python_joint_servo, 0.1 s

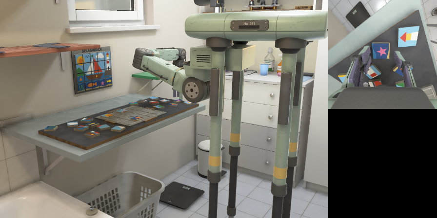R joints 11 106 94 87 -106 -87 35, 545 -463 57, 0 0 -100, -74 67 0, 59. Torso joints 617. Base. Camera -276 1239 490, 46 -85 -26, -88 -47 -2
arm.servo_j([0.196, 1.848, 1.639, 1.527, -1.851, -1.519, 0.605])
arm.gripper.move(0.059)
torso.move(0.617)
base.move(0.000, 0.000, 0.000)

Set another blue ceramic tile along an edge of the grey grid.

arm.servo_j([0.197, 1.846, 1.640, 1.521, -1.850, -1.520, 0.602])
